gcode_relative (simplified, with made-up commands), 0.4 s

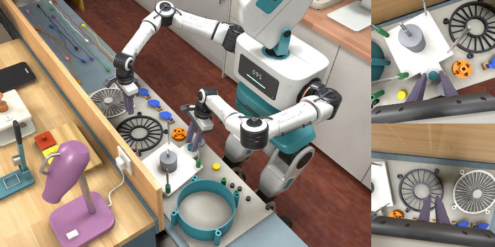R 511 -360 117, 0 0 -100, -5 -100 0, 14. L 378 -87 56, 25 -4 -97, -18 -98 0, 42. Base. Camera 1010 739 1272, -41 -56 -72, -81 58 1

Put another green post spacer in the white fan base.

T2 G91 G1 X-1.8 Y1.0 Z10.3 A0.1 B0.3 C0.1 S42.1
